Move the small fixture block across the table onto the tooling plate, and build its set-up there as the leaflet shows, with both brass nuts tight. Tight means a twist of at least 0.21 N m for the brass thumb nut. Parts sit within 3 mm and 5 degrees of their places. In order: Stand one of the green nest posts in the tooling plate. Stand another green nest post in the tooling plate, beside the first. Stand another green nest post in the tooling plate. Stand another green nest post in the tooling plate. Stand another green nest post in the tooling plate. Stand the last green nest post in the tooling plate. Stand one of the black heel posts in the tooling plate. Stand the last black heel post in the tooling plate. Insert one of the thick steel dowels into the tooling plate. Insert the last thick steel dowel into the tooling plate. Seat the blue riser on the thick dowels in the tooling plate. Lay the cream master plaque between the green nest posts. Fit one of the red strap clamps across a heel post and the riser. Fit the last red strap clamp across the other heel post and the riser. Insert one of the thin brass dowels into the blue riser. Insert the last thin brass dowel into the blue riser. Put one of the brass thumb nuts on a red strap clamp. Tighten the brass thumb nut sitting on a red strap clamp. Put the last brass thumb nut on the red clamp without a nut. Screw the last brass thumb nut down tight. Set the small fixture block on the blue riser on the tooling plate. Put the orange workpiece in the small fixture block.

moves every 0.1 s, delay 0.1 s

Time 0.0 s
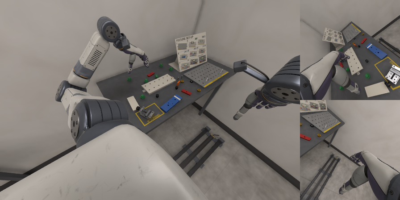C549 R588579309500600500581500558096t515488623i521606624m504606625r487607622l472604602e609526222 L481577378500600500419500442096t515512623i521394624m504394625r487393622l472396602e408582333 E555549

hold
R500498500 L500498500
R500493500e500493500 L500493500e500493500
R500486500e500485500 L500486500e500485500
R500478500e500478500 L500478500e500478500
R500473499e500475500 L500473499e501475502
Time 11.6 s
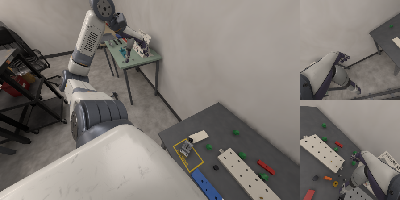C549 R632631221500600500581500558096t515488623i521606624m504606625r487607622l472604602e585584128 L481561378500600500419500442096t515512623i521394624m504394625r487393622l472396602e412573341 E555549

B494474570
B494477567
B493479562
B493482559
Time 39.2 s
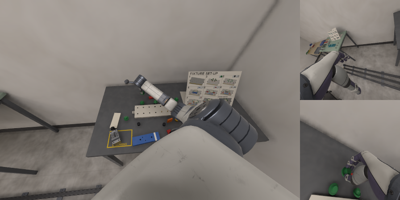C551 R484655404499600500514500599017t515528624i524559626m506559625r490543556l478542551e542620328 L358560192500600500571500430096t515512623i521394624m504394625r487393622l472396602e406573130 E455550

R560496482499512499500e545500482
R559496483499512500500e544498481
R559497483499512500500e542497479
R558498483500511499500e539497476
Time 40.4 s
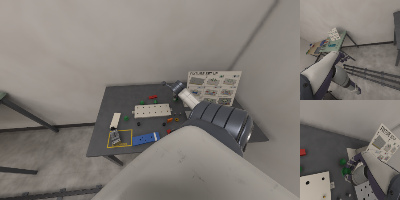C551 R549651385500600501556500583017t515527624i524559626m506559624r490543556l478542551e586617298 L358560192500600500571500430096t515512623i521394624m504394625r487393622l472396602e406573130 E455550

R558499482500512499500e518491469
R558499483500511499500e515491470
R559500483500511499500e512492469
R558500482500511499500e509493471
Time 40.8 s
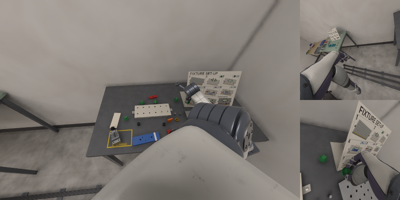C551 R575651377500600501569500572017t515527624i524559625m506559624r490543556l478542551e593614285 L358560192500600500571500430096t515512623i521394624m504394625r487393622l472396602e406573130 E455550

R557500482500512499500e508493473
R557500482500512499500e507493476
R558501483501512499500e506492478
R558501483501511500500
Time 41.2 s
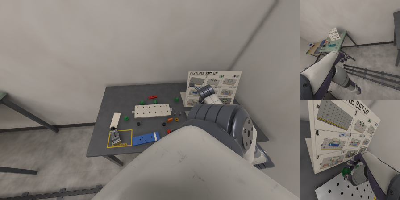C551 R595651371501600501578499562017t515527624i524559626m506559624r490543556l478542551e596611274 L358561192500600500571500430096t515512623i521394624m504394625r487393622l472396602e406573130 E455550

R558501482500511500500
R558500482500511499500
R557500482500511499500e506492489
R558502483501511499500e506492492
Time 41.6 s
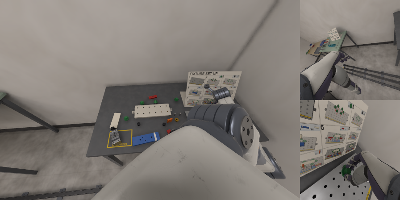C551 R618652364501600501587499550017t515527624i524559625m506559624r490543556l478542551e598608268 L358561192500600500571500430096t515512623i521394624m504394625r487393622l472396602e406573130 E455550

R557505483501511499500e505493495
R548515485500510499500
R530529490500506499500
R513536496
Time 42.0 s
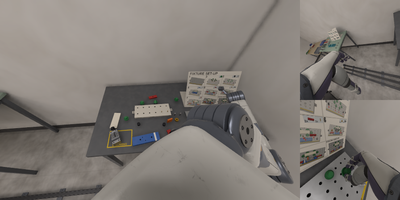C551 R641655358502600502593498536017t515527624i524559625m506559624r490543556l478542551e600606266 L358561192500600500571500430096t515512623i521394624m504394625r487393622l472396602e406573130 E455550

R503532499500501499500
R500521500
hold
hold
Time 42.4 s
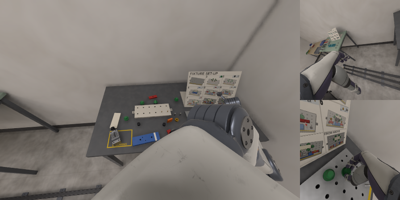C551 R643666357502600501594497534017t515527624i524559625m506559624r490543556l478542551e597609267 L358561192500600500571500430096t515512623i521394624m504394625r487393622l472396602e406573130 E455550

hold
hold
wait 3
R499501500501500500500
R498503499502500500500
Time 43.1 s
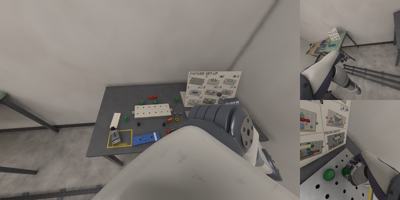C551 R643666357502600501594497534017t515527624i524559625m506559624r490543556l478542551e597610267 L358561192500600500571500430096t515512623i521394624m504394625r487393622l472396602e406573130 E455550

R498504499
R499505499501500499500
R500505500
R500505500
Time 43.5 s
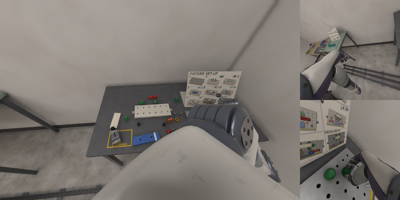C551 R642668357503600503594496534017t515527624i524559625m506559624r490543556l478542551e596611266 L358561192500600500571500430096t515512623i521394624m504394625r487393622l472396602e406573130 E455550

R500503500
hold
hold
hold
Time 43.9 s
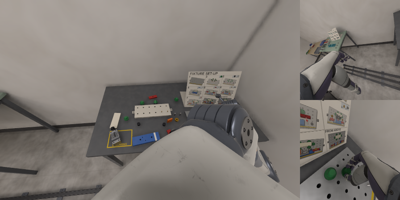C551 R642669357503600504594496534017t515527624i524559625m506559624r490543556l478542551e595611266 L358561192500600500571500430096t515512623i521394624m504394625r487393622l472396602e406573130 E455550

R500503500
R500505500
R500507500
R500507500t500508498i499494498m500497499
Rt500503500i500498500m500499500
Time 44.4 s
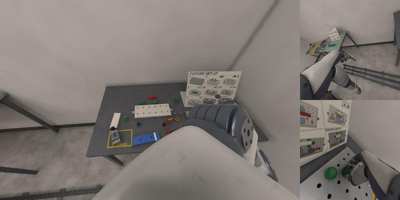C551 R642670357503600504594496534017t515527624i524559625m506559624r490543556l478542551e595612266 L358561192500600500571500430096t515512623i521394624m504394625r487393622l472396602e406573130 E455550

Rt500499500i500501500m500501500
Rt500497500i500504500m500503500
Rt500495500i500505500m500505500
Rt501494500i500510499m500509500r500498504l501498502
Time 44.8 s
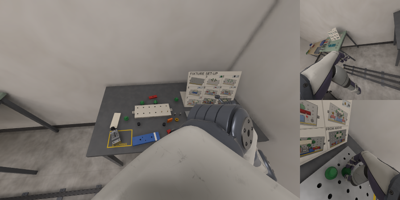C551 R643671357503600504594496534019t515526624i524560626m506560625r490543556l478542551e595612267 L358561192500600500571500430096t515512623i521394624m504394625r487393622l472396602e406573130 E455550

Ri500507500l500499503
Rr500498507l500498506
Rt500502500r500500504
Rt500504500r500500502l500500503
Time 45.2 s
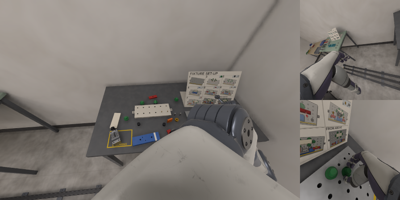C551 R642672357503600504594496534034t515520624i524570626m506569625r490541560l478540555e594612267 L358561192500600500571500430096t515512623i521394624m504394625r487393622l472396602e406573130 E455550

Rr500500502l500500502
hold
Rr500500502
Rr500500502l501500501
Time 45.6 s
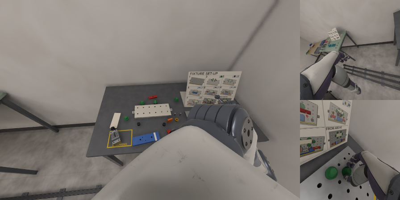C551 R642672357503600504594496534031t515524624i524570626m506570625r490541564l478539559e594612267 L358561192500600500571500430096t515512623i521394624m504394625r487393622l472396602e406573130 E455550

R500496500
R500489500
R499478500e508491495
R497468500500499501500
R486467501498494501500t500496500i499504500m500504501
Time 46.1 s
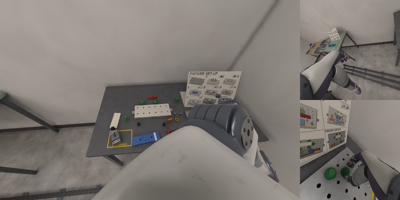C551 R642668356503600504594496534031t515524624i524570626m506570625r490541566l479539559e596611266 L358561192500600500571500430096t515512623i521394624m504394625r487393622l472396602e406573130 E455550

R468476502495488501500
R453488502493483502500
R446495502492481502500
R446498502492481503500e506492497
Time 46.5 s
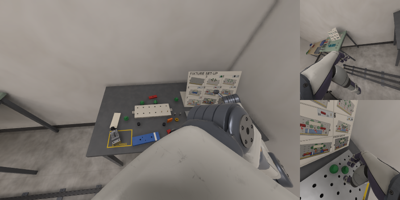C551 R632658357502600499589499546038t515520624i523573626m506573626r490541566l479540559e599607263 L358560192500600500571500430096t515512623i521394624m504394625r487393622l472396602e406573130 E455550

R447499502492481503500
R447499502492481503500
R446499502492480503500
R447498503492481503500
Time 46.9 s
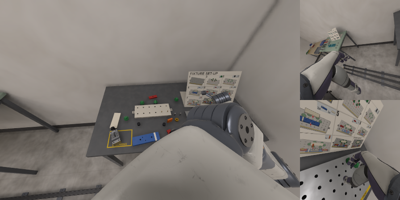C551 R611657357501599488574507567038t515520624i523574626m506574626r490541566l479540559e600604263 L358560192500600500571500430096t515512623i521394624m504394625r487393622l472396602e406573130 E455550

R447498503492480503500
R448499505492481503500e507495522
R450499507492481503500
R451499509492481504500
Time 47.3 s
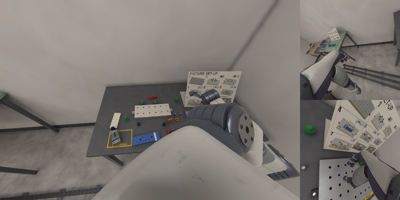C551 R590656358502598478553517583038t515520624i523574626m506574626r490541566l479540559e603603268 L358560192500600500571500430096t515512623i521394624m504394625r487393622l472396602e406573130 E455550

R452499510492481505500
R453500511492482505500
R454500513492482506500
R455501516492482506500
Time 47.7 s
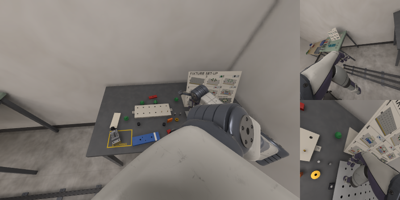C551 R571656361504595468530529591038t515520624i523574626m506574626r490541566l479540559e603603281 L358560192500600500571500430096t515512623i521394624m504394625r487393622l472396602e406573130 E455550

R457501518492482507500
R458501519492482507500
R459502520492482508500
R460502522492482508500e485495545
